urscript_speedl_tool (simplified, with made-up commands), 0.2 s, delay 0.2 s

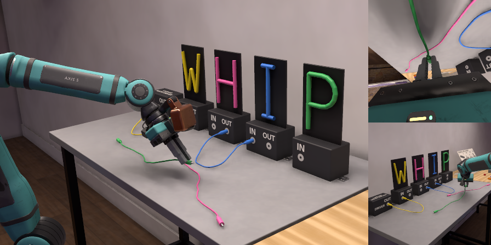R -31 517 1281, 53 77 -35, 56 0 83, 10. Camera 579, -2 30 95, 100 6 0

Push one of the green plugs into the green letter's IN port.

speedl(in_tool([-0.102, -0.030, 0.072, -0.43, -0.01, -0.52]), a=5)
rq_move(254)
